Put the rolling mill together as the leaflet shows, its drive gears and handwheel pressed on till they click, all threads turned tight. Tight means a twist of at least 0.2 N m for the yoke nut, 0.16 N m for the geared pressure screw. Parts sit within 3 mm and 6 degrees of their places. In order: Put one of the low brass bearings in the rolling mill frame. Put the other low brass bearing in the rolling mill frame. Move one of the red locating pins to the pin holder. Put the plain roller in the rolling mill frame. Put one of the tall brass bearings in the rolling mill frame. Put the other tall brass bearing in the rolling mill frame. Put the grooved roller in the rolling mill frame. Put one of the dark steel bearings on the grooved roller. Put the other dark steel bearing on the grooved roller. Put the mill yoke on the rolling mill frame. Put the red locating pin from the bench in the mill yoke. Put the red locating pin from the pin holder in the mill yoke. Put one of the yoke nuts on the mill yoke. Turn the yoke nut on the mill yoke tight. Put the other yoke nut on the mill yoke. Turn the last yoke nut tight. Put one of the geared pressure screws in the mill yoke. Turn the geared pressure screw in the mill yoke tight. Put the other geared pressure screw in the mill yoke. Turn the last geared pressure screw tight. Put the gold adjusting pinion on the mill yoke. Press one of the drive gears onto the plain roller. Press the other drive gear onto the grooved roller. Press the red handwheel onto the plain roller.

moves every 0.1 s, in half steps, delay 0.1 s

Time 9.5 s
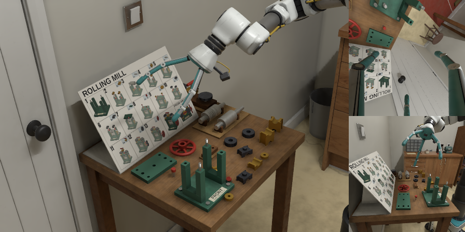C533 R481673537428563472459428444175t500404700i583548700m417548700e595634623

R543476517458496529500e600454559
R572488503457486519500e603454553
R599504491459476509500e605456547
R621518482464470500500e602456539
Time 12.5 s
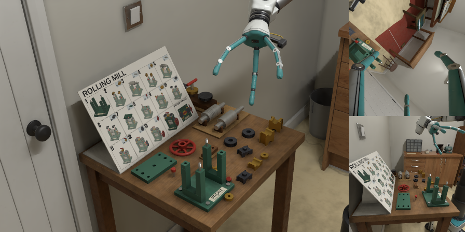C533 R543655527483554418484416448175t500404700i583548700m417548700e627603639

R560486620576480477500
R548484642582494478500
R535474657584506480500
R527462662583516482500
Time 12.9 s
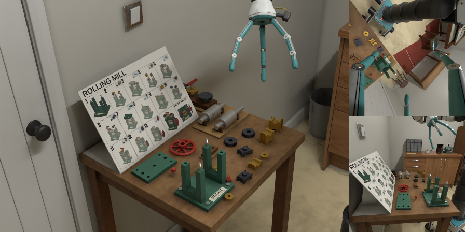C533 R554655547498582443483444419175t500404700i583548700m417548700e628594639

R521452658579524485500
R516446643571528489500
R516446623561530494500
R513450599548526497500
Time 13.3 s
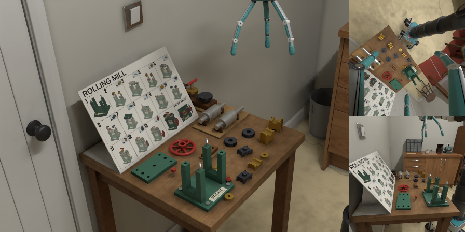C533 R557650571500597476471477407175t500404700i583548700m417548700e629589638

R511458573534520498500
R507472543522514498500
R505484520
hold
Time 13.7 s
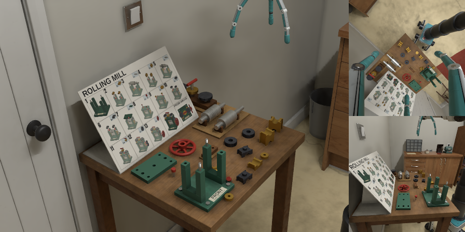C533 R559644587500600497459497409175t500404700i583548700m417548700e630586638

hold
hold
hold
hold
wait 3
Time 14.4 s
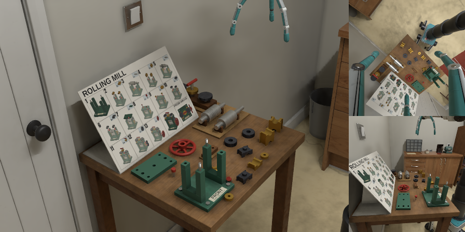C533 R559643588500600500458500409175t500404700i583548700m417548700e630585638

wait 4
R501516484500496500500t500505500i495497500m505497500
R498536470500492500500t500511500i490495500m510495500e494502500
R495570450500480500500t500512500i490494500m510494500e480504499
R493596433500470502500t500511500i491494500m509494500
R493618421500456502500t500511500i491494500m510494500
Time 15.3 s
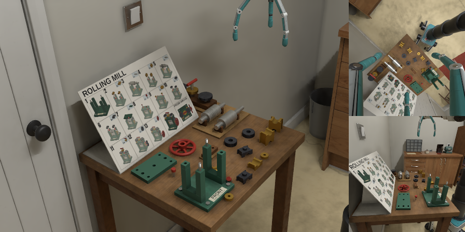C533 R558650584500600500463500407155t500416700i572542700m428542700e626585638

R494628413500444502500t500511500i490495500m510495500
R494634411500434500500t500511500i490495500m510495500
R494636409500428500500t500511500i490495500m510494500
R494636409500426500500t500511500i490494500m510494500e401536475
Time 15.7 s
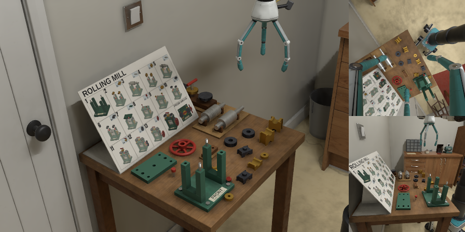C533 R557670571501600501492501400126t500431700i560535700m440535700e612589636

R494636407498424502500t500511500i490494500m510494500e400538469
R494636409498424502500t500511500i490494500m510494500e398546463
R494638411498426502500t500511500i490494500m510494500
R495642420500432502500t500512500i490494500m510494500
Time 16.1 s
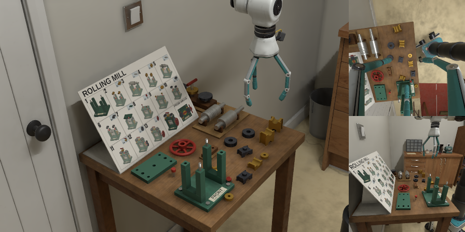C533 R555692557501600501533500406096t500446700i547527700m453527700e594596630

R497644430500438502500t500501500i499499500m501499500
R498642446500450502500t500514498i483490497m517490497e433574455
R501634462500462502500t500503500i498499500m502499500e452572463
R502610476500476502500t500504500i497499500m502499500e470560472
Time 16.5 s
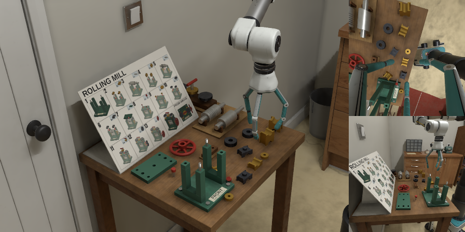C533 R554715547500600501561500421066t500459699i534519698m467519698e581607621

R503584486i504502501e485544485
R503550492
R502526496
hold
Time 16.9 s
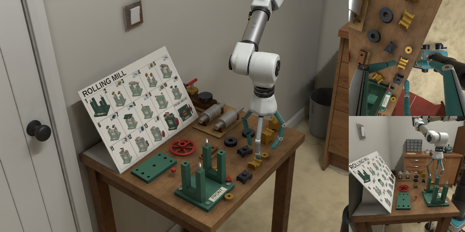C533 R554728545500600501567501426071t500458699i536521699m464521699e578613619

hold
hold
hold
Rt500502500i482490501m519489500
Ri483490501
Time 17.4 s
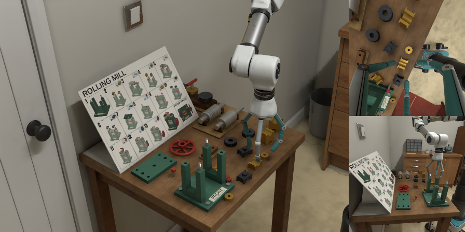C533 R554729545500600501567501426070t500458699i536520699m464521699e578613619

Ri482490500
Ri488493499
hold
hold
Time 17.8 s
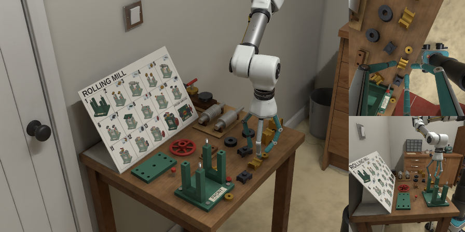C533 R554729545500600501567501426038t500460699i513508700m482510699e578613619

hold
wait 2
R502526496498500500500
R502554496
R502572496
